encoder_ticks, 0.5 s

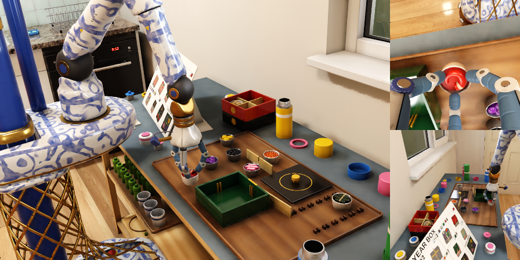R joints 56 37 -2 124 2 19 -108, 261 -316 79, 0 -1 -100, 65 76 -1, 35, tips 0 -25 147, 23 13 147, -23 13 147. Torso joints 555. Base. Camera -196 -1299 725, 40 81 -43, 87 -48 -8
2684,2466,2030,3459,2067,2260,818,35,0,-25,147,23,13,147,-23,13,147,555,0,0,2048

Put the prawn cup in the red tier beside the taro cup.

2622,2451,2020,3457,2091,2283,889,21,0,-15,143,9,5,141,-8,5,141,555,0,0,2048
